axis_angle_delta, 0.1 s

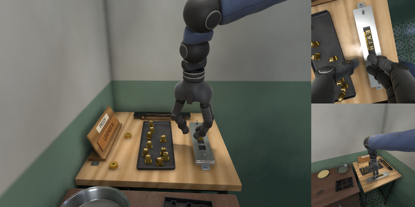R 815 -235 68, 6 -15 -99, -96 -27 -1, 16, tips 0 -20 177, 15 19 178, -15 18 178. Base. Camera 530 340 406, 56 -75 -36, -80 -59 -1

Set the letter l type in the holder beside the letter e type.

position: 1.1 4.3 0.0; rotation: -0.59 -0.13 0.80 17.3; gripper: 1.6; thumb: 0.0 0.0 0.0; index: 0.0 0.0 0.0; middle: 0.0 0.0 0.0
base: 0.0 0.0 -0.1
